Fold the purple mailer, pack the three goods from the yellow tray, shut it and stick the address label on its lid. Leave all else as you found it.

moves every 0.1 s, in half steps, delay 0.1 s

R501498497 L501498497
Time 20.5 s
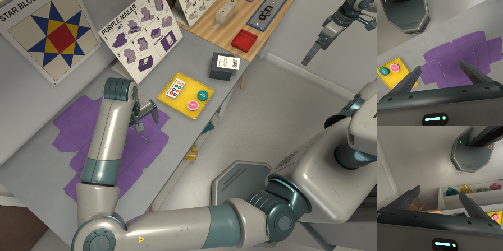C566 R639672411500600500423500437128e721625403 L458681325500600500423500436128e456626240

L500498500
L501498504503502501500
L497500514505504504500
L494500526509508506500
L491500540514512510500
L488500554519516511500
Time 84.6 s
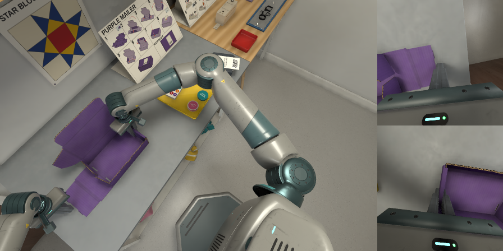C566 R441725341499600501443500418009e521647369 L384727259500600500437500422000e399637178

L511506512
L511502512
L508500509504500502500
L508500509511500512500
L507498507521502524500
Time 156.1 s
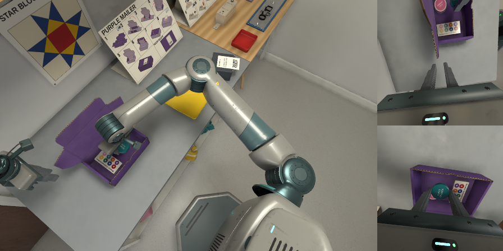C566 R433713321484598511443500418055e513644362 L381689286506599509583500444024e409611201

R502566499
R503556501
R503534501
hold
hold
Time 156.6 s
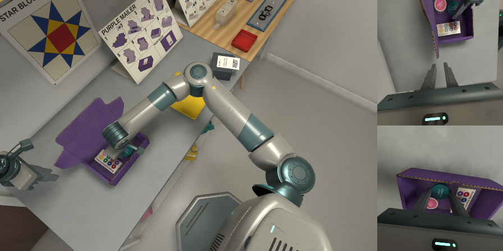C566 R433726321484598511443500418055e513652363 L382689286506599509583500444024e409611201

hold
R502498499
hold
hold
R502498499500498500514
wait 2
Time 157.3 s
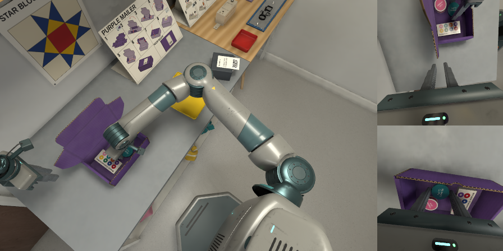C566 R433727320484598511444500417069e513652363 L382689286506599509583500444024e409611201

hold
R503492501
R503464501
R503428501
R502396499
R504382499500502500500
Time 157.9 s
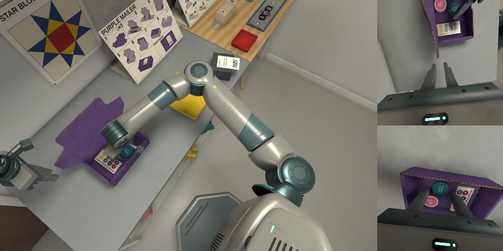C566 R433721321484598511444500417069e513650363 L381689286506599509583500444024e409611201

R509378510496506498500
R520384525493512497500
R537408555487526495500
R554432580480538492500
R566452601475546488500
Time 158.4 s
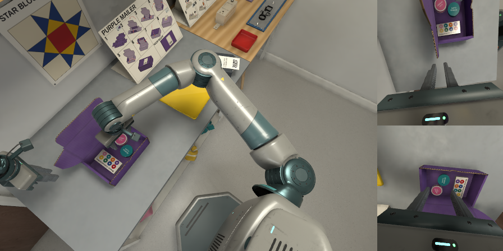C566 R436699325486599508437498422069e517638364 L381689286506599509583500444024e409611201

R569460610472552487500
R564464606475558488500e573498540
R556468600479564490500e566496533
R541474588483570492500e549492522
R527482579488574493500
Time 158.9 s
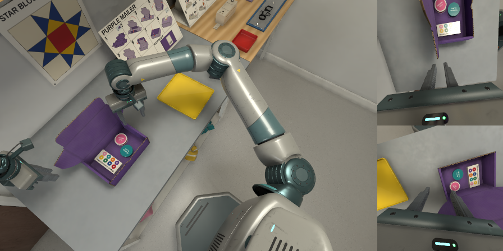C566 R448692346494600495412492452069e532637373 L382689286506599509583500444024e409611201

R517486571491576494500
R509488564494576494500
R505490562497576495500
R498490557497576495500
R481492554497576495500
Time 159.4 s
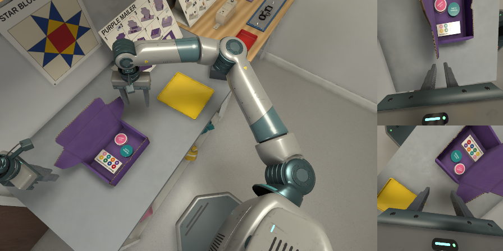C566 R451690360495599491400495503069e538635375 L382689286506599509583500444024e409611201

R462494547497576495500
R443496541497572495500
R435498532497566495500
R450498522498546497500
R471498510
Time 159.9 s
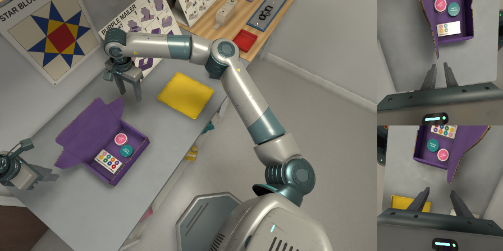C566 R442689369495599491414500550069e531634372 L382689286506599509583500444024e409611201

hold
hold
hold
hold
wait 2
R502498499
